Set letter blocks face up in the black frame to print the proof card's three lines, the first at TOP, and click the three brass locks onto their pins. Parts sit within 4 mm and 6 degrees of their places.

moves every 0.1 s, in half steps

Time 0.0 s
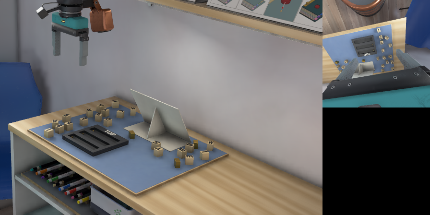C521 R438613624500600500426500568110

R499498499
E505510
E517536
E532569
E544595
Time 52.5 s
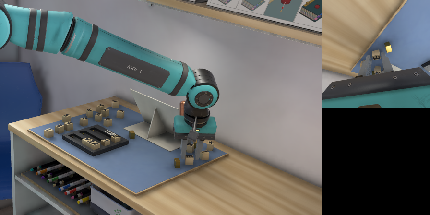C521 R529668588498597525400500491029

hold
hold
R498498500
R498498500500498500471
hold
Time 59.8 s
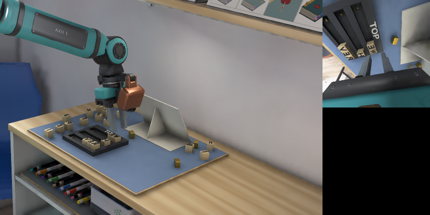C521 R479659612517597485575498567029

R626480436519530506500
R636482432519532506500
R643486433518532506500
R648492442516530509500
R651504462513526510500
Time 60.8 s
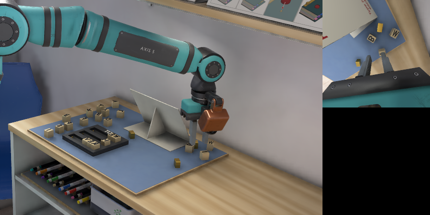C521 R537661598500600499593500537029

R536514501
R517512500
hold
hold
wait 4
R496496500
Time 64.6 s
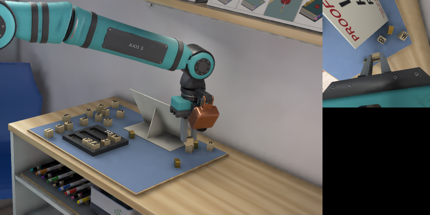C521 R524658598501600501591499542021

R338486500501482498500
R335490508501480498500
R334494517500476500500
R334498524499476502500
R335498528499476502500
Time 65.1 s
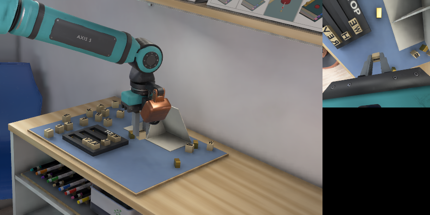C521 R490657601502600501583498556021

R334500529498476503500
R337500528499476502500
R350500528499478502500
R368500524499480502500
R397504519499484502500
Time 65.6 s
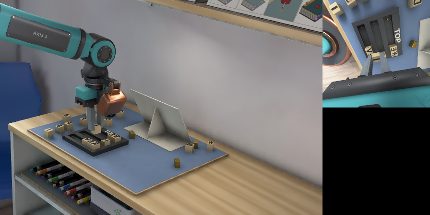C521 R458657606501600500573499568021

R426508513500488503500
R456512508
R479512504
hold
R497502500
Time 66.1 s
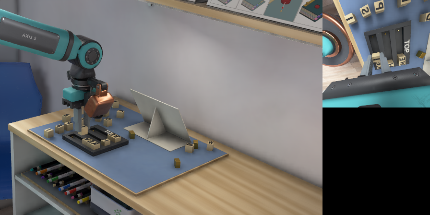C521 R450660608500600500570500571021

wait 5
R500498497
hold
hold
hold
R500504500
R500510500
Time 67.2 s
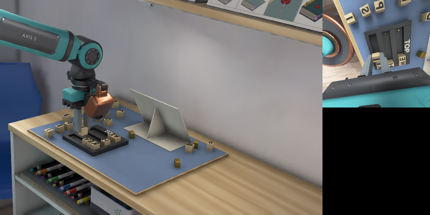C521 R450660608500600500570500571021

R500520500
R499526499
R499528499
R499524499
R500520497
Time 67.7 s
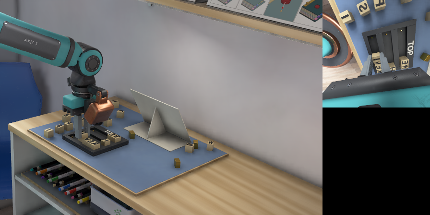C521 R450666608500600500570500571021

R500514497
R500510497
R500504497
hold
hold
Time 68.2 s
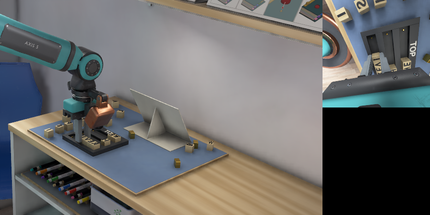C521 R451668608500600500570500571021

hold
R499498499500498500510
R499498499500498500508
hold
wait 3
R499480499
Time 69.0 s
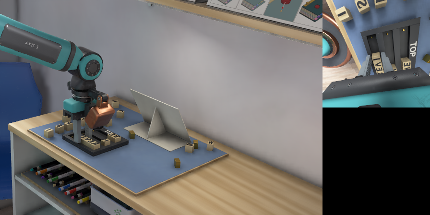C521 R451668608500600500570500572029

R497464503
R493456515500498500500
R483462537500494500500
R468476570500488500500
R454486602500482500500
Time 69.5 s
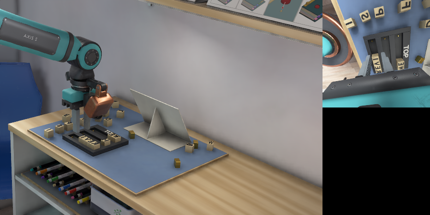C521 R448661613500600500567500574029

R442492626500478500500
R436496637500476500500
R438498633501478502500
R444500619501480502500
R457504591501484502500
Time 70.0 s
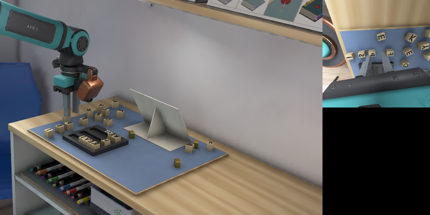C521 R436661640500600499555500584029

R468508564503488501500
R482510535
R491510517
hold
R498504501500500500500
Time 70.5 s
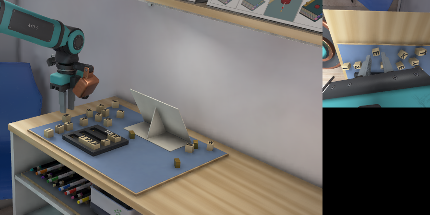C521 R432663649500600500550500586029

R499500498
hold
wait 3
R499504498500502500500
R499510498
R499518498
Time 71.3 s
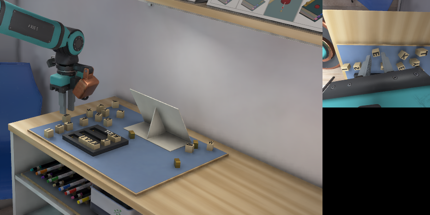C521 R432664649500600500551500586029

R499522498500502500500
R499524498
R499520498
R500514500
hold
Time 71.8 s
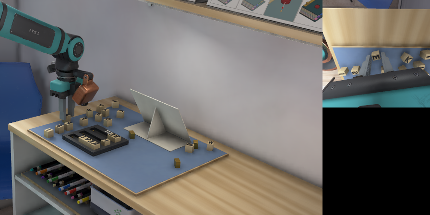C521 R432669649500600500552500586029

R499502498
hold
R501498497500500500471
hold
hold
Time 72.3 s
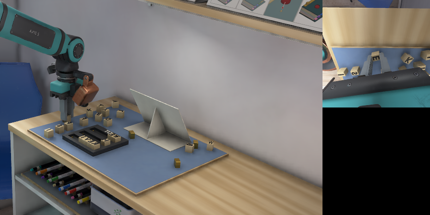C521 R432669649500600500552500586021

R499498498
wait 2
R499488498
R499474498
R499458498
R501450497500498500500
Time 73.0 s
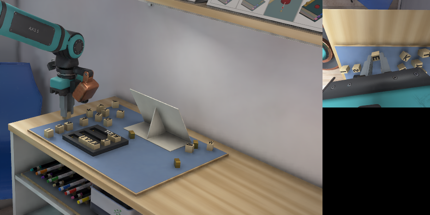C521 R432665649500600500552500586021

R506452494500484500500
R513462487500468500500
R525474479500444500500
R532484470500424500500
R538490465500408500500
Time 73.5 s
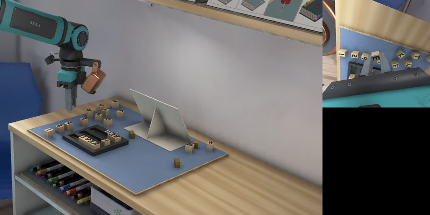C521 R437659646500600500519500598021

R542494462502402499500
R542494461502398500500
R543494459500398500500
R544494461500396500500
R543496462500396500500
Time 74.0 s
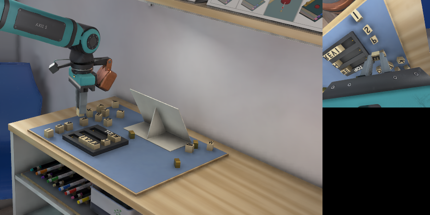C521 R446658638500600500446500584021

R543496462500396500500
R543496460501396498500
R543496461501398499500
R543496460500398500500
R543498460499398498500
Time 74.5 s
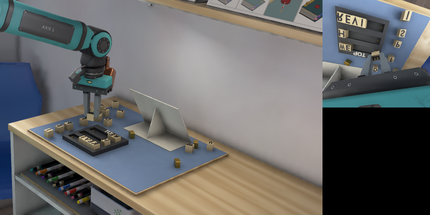C521 R455658629500600500403500524021

R542498461499396498500
R542498463500396500500
R542498464500398500500
R539498465498406500500
R533500468498418499500
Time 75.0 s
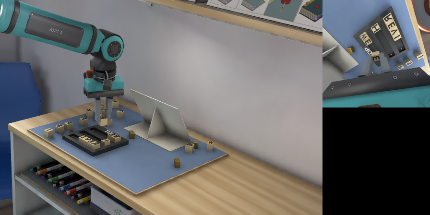C521 R464658622500600500412500452021

R525502474498436499500
R519506481500452500500
R511510488500470500500
R504510495
R500508497500494500500
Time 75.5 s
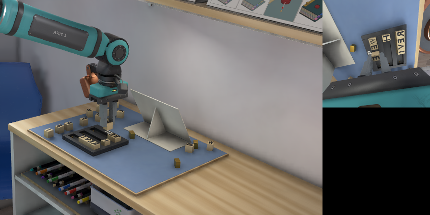C521 R468660619500600500429500429021

R499502499
hold
hold
R500504500
R499510501
R499520501
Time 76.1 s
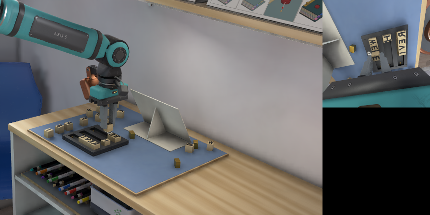C521 R468661619500600500430500429021

R497526500
R499526499
R499524499
R500518497
R500514497
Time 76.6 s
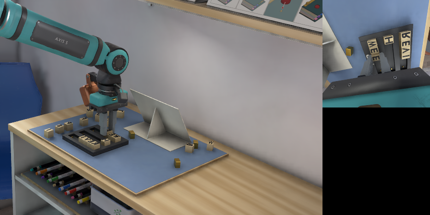C521 R468667619500600500430500429021

R501510496
hold
hold
hold
R500498500500500500510
R500498500500500500508
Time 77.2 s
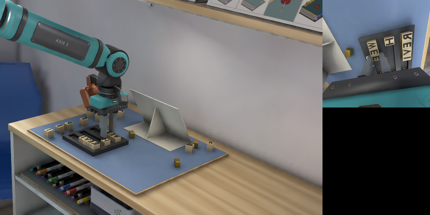C521 R468668619500600500430500429029

hold
R499498499
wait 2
R499480499
R497462503
R494454517501502499500
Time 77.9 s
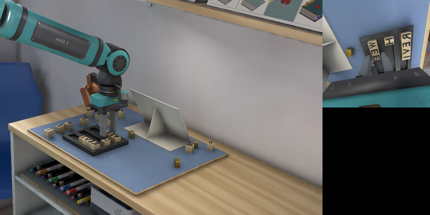C521 R468666619500600500430500429029

R491460540503506500500
R483474576504512499500
R478484610506518500500
R478492636506524500500
R484494650507528501500
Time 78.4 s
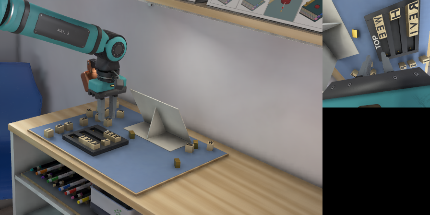C521 R465660636500600502423502436029

R496496655510530503500
R503496658511532506500
R510498658510534507500
R512500656510534506500
R512500641510530508500
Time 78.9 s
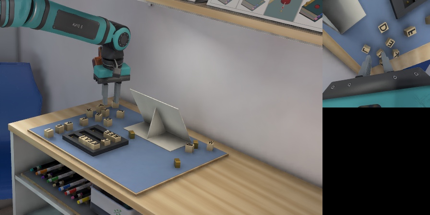C521 R466660669498600508410502456029

R510500622508526506500
R509502591507520505500
R505508564505514504500
R503510535
R503510516
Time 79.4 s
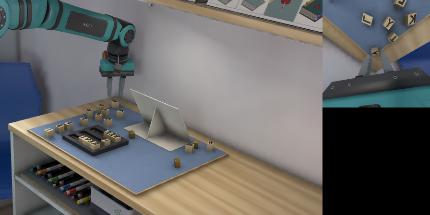C521 R467662688496599512405500469029

R501506504
hold
hold
hold
R501504498
R501510498
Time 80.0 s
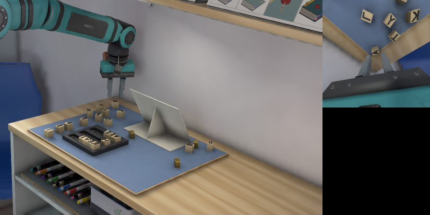C521 R468663689496599513405500470029

R501518498
R501524498
R501524498
R501522498
R499514497
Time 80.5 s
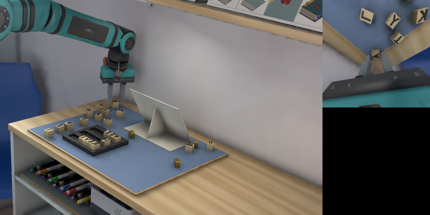C521 R468668689496599513405500470029

R499508497
hold
hold
R500496500500500500471
hold
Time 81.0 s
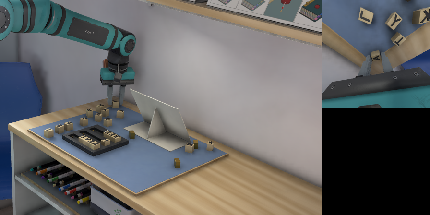C521 R468669689496599513405500470021

hold
R499498497
hold
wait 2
R499486497
R499474497
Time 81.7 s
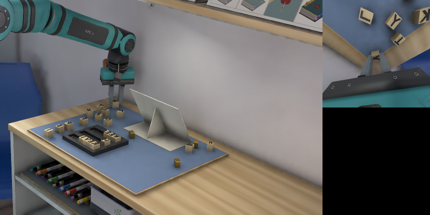C521 R468669689496599513405500470021

R499458497
R499452496500498500500
R499452477500496500500
R497458449500492500500
R497468406501484498500
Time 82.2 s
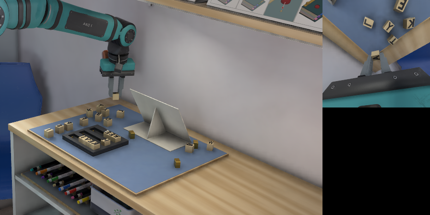C521 R468660684495599513406500467021

R493476371501478498500
R491482343499474497500
R491482332498472499500
R490486329498470499500
R491490327498470499500
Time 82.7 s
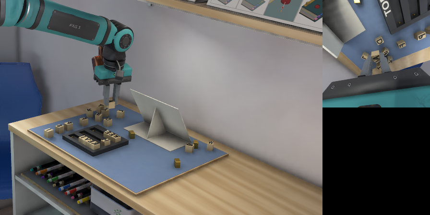C521 R466656651494599512414501449021

R490496327497470501500
R490502328497472501500
R490506338499472502500
R491508356499476502500
R493510386499480502500
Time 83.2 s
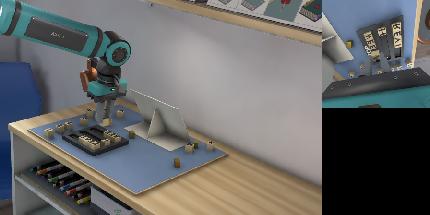C521 R464657617491599511426501432021

R493512417497486500500
R497514451497492500500
R498514476
R499508490
hold
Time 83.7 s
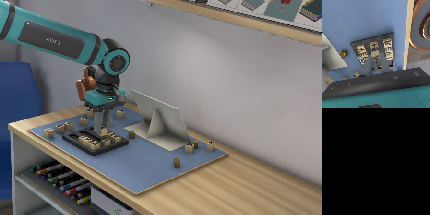C521 R464660609490599509430500429021

hold
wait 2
R499504501
R499510501
R499520501
R497526500
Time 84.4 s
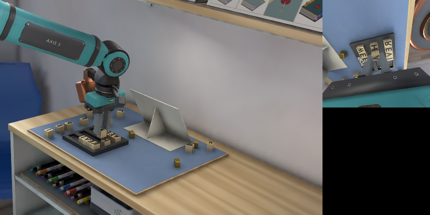C521 R464662609490599509430500429021

R497526500
R499524499
R499520499
R500516497
R500510497
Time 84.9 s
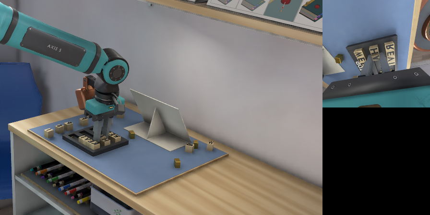C521 R464667609490599509430500429021

hold
hold
hold
R500498500500500500510
R500498500500500500508
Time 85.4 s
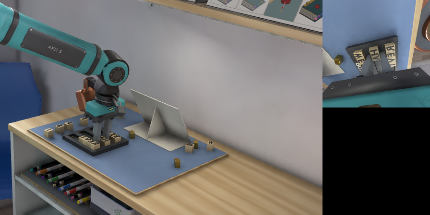C521 R464668609490599509430500429030

hold
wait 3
R497490500
R497482500
R497472500
R499468501500498500500
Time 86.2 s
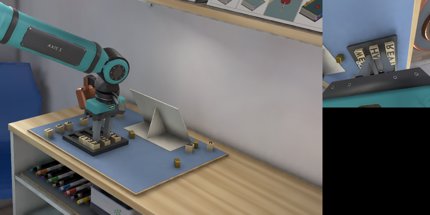C521 R464666609490599509430500429029

R497466517500492497500
R493468541499486493500
R488476579496474487500
R483486614494462481500
R479494642490452477500
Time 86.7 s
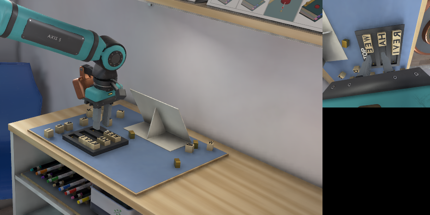C521 R463661620496600506440502420029

R479496654489448476500
R479496649488450477500
R481498635487454480500
R485502605489464485500
R488508574494474489500
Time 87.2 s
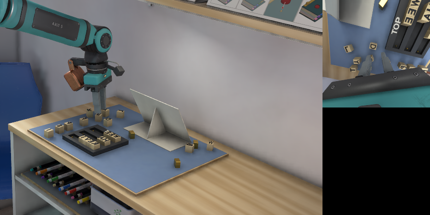C521 R459661650511599497472501404029

R493510542496486495500
R497512519
hold
R500502500502498500500
hold
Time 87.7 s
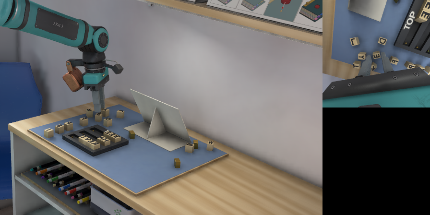C521 R458663656513599496478500403029

hold
hold
R500504498
R500510498
R500518498
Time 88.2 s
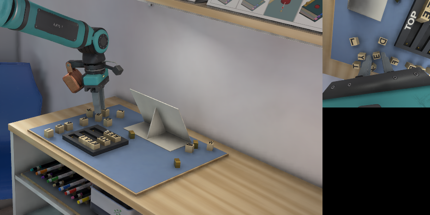C521 R458664656514599497478500402029

R500524498
R498524498
R498522500
R500514500
R500508498
